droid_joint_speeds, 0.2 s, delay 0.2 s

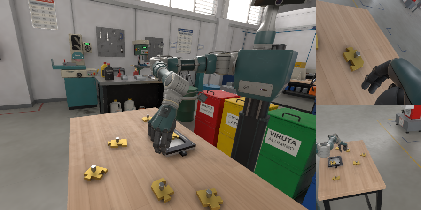R joints 84 48 -95 109 -126 57 -126, 567 -89 67, 0 1 -100, 95 31 0, 29, tips 15 25 125, 24 68 125, 6 69 125, -10 40 66, -21 39 59. Torso joints 694. Base. Camera 907 217 362, -66 -68 -31, -73 69 4

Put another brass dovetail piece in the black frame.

[-0.02, -0.54, 0.02, -0.75, 0.20, -0.10, -0.27, 0.70, 0.000, 0.000, 0.000, 0.000, 0.000, 0.000, 0.000, 0.000, 0.000, 0.000, 0.000, 0.000, 0.000, 0.000, 0.000, -0.001, 0.000, 0.000, 0.00]
